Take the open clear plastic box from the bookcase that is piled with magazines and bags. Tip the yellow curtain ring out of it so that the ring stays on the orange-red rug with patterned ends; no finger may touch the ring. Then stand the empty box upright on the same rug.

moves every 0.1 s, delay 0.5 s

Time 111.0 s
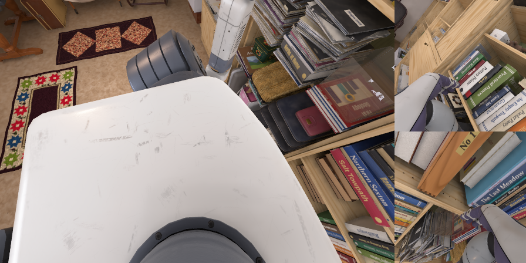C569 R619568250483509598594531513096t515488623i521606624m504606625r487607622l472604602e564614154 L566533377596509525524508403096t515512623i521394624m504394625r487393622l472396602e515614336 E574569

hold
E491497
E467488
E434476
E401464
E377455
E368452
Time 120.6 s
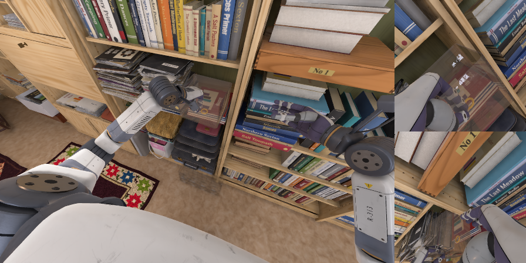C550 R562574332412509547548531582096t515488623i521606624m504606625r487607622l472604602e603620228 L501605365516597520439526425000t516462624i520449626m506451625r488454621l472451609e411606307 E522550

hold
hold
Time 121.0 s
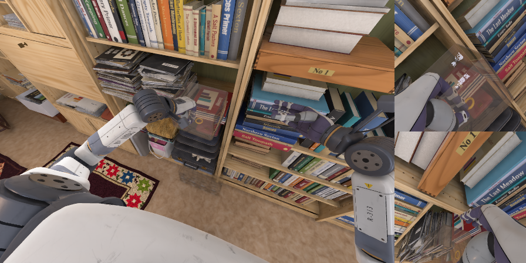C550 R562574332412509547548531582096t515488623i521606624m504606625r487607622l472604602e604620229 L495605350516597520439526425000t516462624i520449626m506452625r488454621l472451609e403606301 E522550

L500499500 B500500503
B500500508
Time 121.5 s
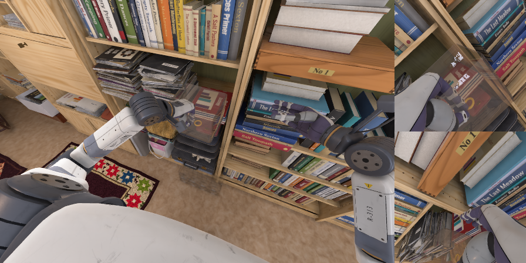C550 R562574332412509548548531582096t515488623i521606624m504606625r487607622l472604602e603620228 L495605349516597519439525425000t515462624i520449626m506451625r488454621l472451609e402605300 E522550

B500500528
B500500532
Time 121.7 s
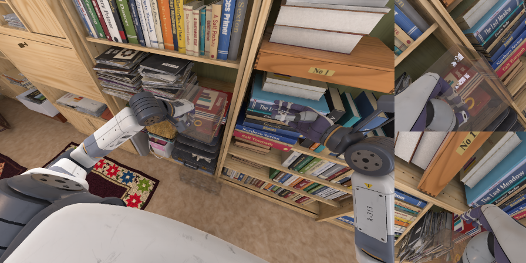C550 R562574332412509548548531582096t515488623i521606624m504606625r487607622l472604602e603620229 L495605349516597519439525425000t515462624i520449626m506451625r488454621l472451609e402605300 E522550

B500500537
B500500541
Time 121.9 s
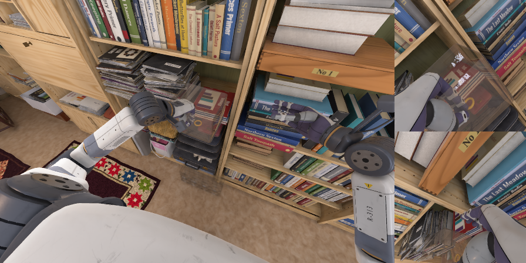C550 R562574332412509547548531582096t515488623i521606624m504606625r487607622l472604602e603620229 L495605349516597519439525425000t515462624i520449626m506451625r488454621l472451609e402605300 E522550

B500500546
B500500550
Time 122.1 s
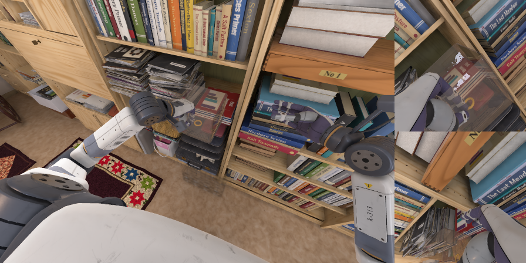C550 R562574332412509547548531582096t515488623i521606624m504606625r487607622l472604602e603620230 L495605349516597519439525425000t515462624i520449626m506451625r488454621l472451609e401605299 E522550

B500500553
B500500557
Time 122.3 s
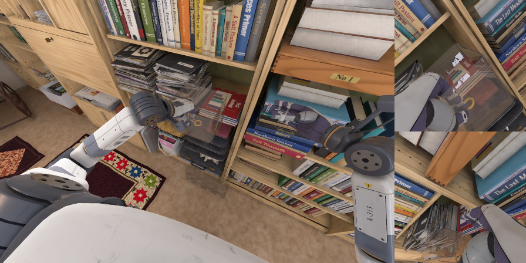C550 R562574332412509547548531582096t515488623i521606624m504606625r487607622l472604602e603620230 L495605349516597519439525425000t515462624i520449626m506451625r488454621l472451609e401605299 E522550

B500500561
B500500564
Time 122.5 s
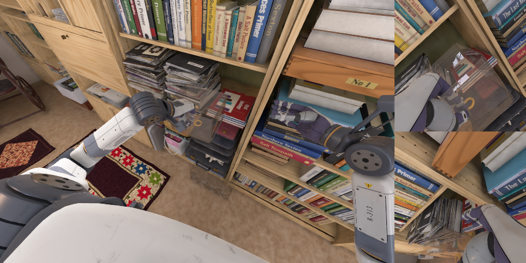C550 R562574332412509547548531582096t515488623i521606624m504606625r487607622l472604602e603620230 L495605349516597519439525425000t515462624i520449626m506451625r488454621l472451609e401605299 E522550

B500500568
B500500570
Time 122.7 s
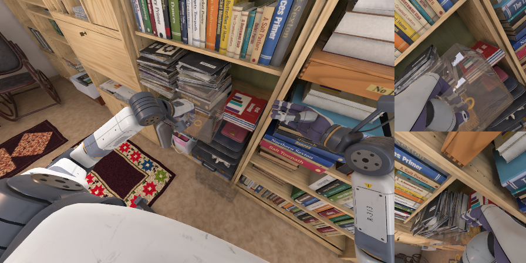C550 R562574332412509547548531582096t515488623i521606624m504606625r487607622l472604602e603620231 L495605349516597519439525425000t515462624i520449626m506451625r488454621l472451609e401605299 E522550

B500500574
B500500575
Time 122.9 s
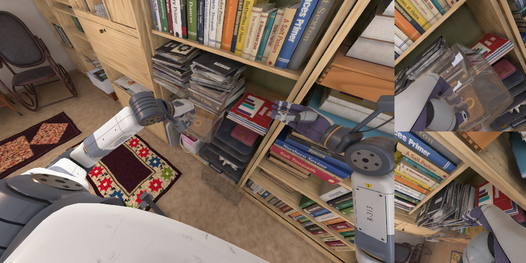C550 R562574332412509547548531582096t515488623i521606624m504606625r487607622l472604602e603620231 L495605349516597519439525425000t515462624i520449626m506451625r488454621l472451609e400605298 E522550

B500500577
B500500581
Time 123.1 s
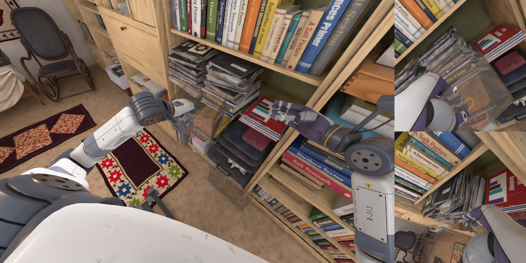C550 R562574332412509547548531582096t515488623i521606624m504606625r487607622l472604602e603620231 L495605349516597519439525425000t515462624i520449626m506451625r488454621l472451609e400605298 E522550

B500500582
B500500582
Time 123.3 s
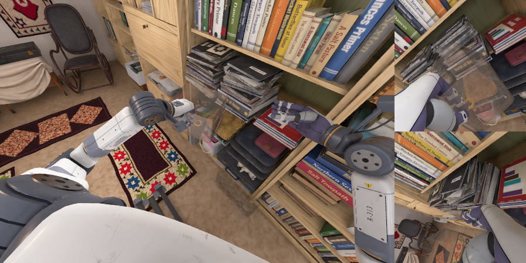C550 R562574332412509547548531582096t515488623i521606624m504606625r487607622l472604602e603620231 L495605349516597519439525425000t515462624i520449626m506451625r488454621l472451609e400605298 E522550

B500500584
B500500585
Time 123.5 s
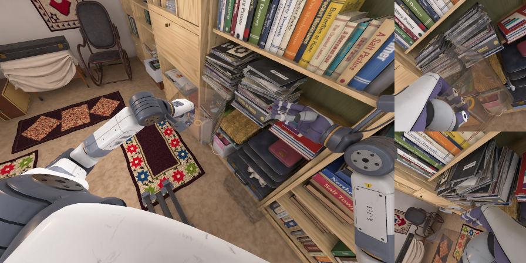C550 R562574332412509547548531582096t515488623i521606624m504606625r487607622l472604602e603620232 L495605349516597519439525425000t515462624i520449626m506451625r488454621l472451609e400605297 E522550

B500500586
B500500585
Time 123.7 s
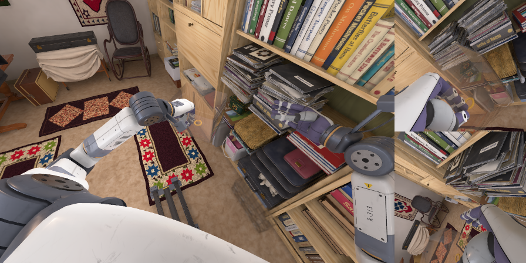C550 R562574332412509547548531582096t515488623i521606624m504606625r487607622l472604602e603620232 L495605349516597519439525425000t515462624i520449626m506451625r488454621l472451609e400605297 E522550

B500500586
B500500586
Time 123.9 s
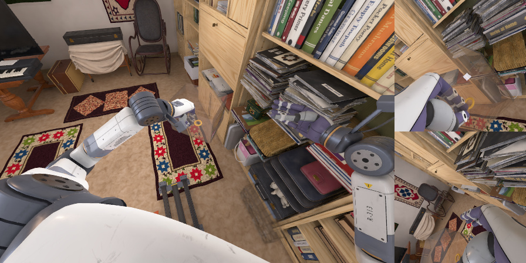C550 R562574332412509547548531582096t515488623i521606624m504606625r487607622l472604602e603619232 L495605349516597519439525425000t515462624i520449626m506451625r488454621l472451609e400605297 E522550

B500500586
B500500584
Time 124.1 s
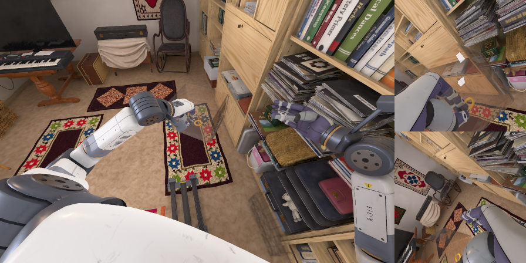C550 R562574332412509547548531582096t515488623i521606624m504606625r487607622l472604602e603620232 L495605349516597519439525425000t515462624i520449626m506451625r488454621l472451609e400605297 E522550

B500500582
B500500581
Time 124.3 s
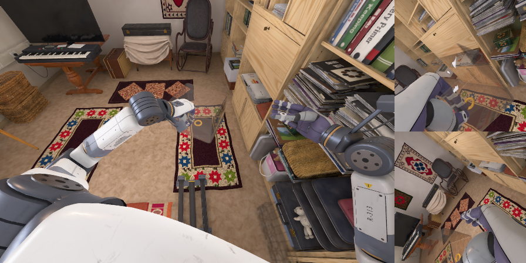C550 R562574332412509547548531582096t515488623i521606624m504606625r487607622l472604602e603619232 L495605349516597519439525425000t515462624i520449626m506451625r488454621l472451609e400605297 E522550

B500500580
B500500577
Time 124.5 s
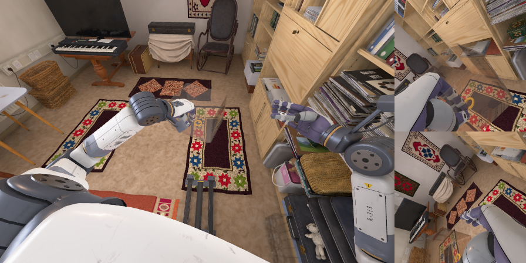C550 R562574332412509547548531582096t515488623i521606624m504606625r487607622l472604602e603620232 L495605349516597519439525425000t515462624i520449626m506451625r488454621l472451609e400605297 E522550

B500500576
B500500572
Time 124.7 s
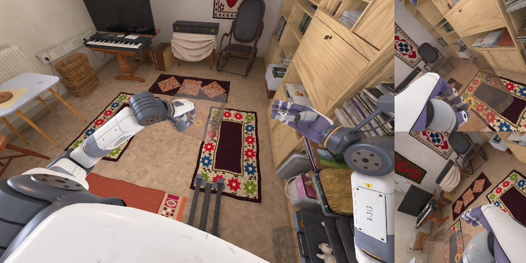C550 R562574332412509547548531582096t515488623i521606624m504606625r487607622l472604602e603620232 L495605349516597519439525425000t515462624i520449626m506451625r488454621l472451609e400605297 E522550

B500500570
B500500567
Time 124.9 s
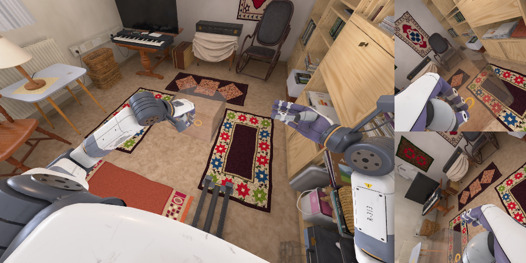C550 R562574332412509547548531582096t515488623i521606624m504606625r487607622l472604602e603620232 L495605349516597519439525425000t515462624i520449626m506451625r488454621l472451609e400605298 E522550

B500500564
B500500560
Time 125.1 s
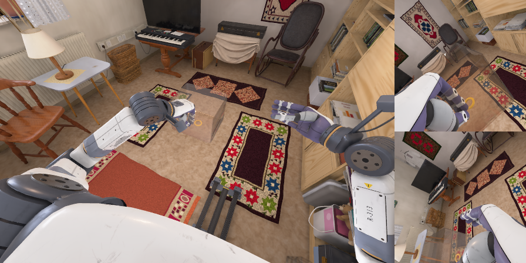C550 R562574332412509547548531582096t515488623i521606624m504606625r487607622l472604602e603620231 L495605349516597519439525425000t515462624i520449626m506451625r488454621l472451609e400605298 E522550

B500500557
B500500553
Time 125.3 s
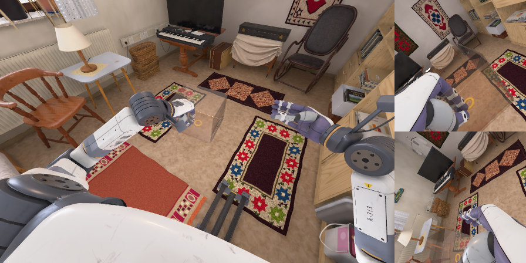C550 R562574332412509547548531582096t515488623i521606624m504606625r487607622l472604602e603620228 L495605349516597519439525425000t515462624i520449626m506451625r488454621l472451609e402605300 E522550

B500500550
B500500544
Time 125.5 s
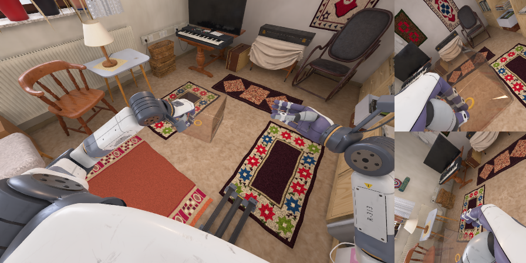C550 R562574332412509547548531582096t515488623i521606624m504606625r487607622l472604602e603620231 L495605349516597519439525425000t515462624i520449626m506451625r488454621l472451609e401605298 E522550

B500500540
B500500536
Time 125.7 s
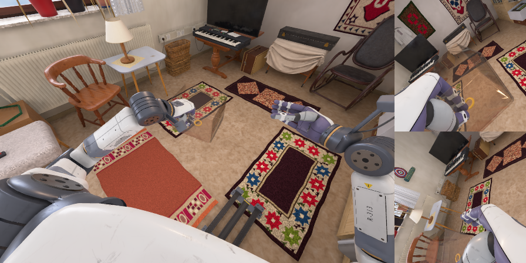C550 R562574332412509547548531582096t515488623i521606624m504606625r487607622l472604602e603620231 L495605349516597519439525425000t515462624i520449626m506451625r488454621l472451609e401605298 E522550

Lt501469485i499520491 B500500532
B500500527
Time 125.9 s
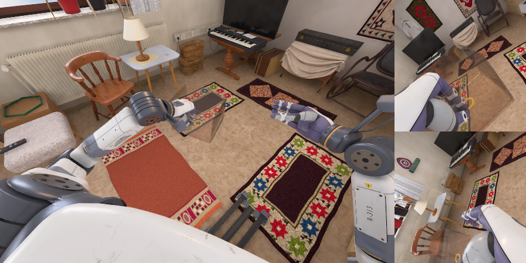C550 R562574332412509547548531582096t515488623i521606624m504606625r487607622l472604602e603620230 L495605349516597519439525425000t515462624i520449626m506451625r488454621l472451609e401605299 E522550

Li499519491 B500500522
Li498516492 B500500517
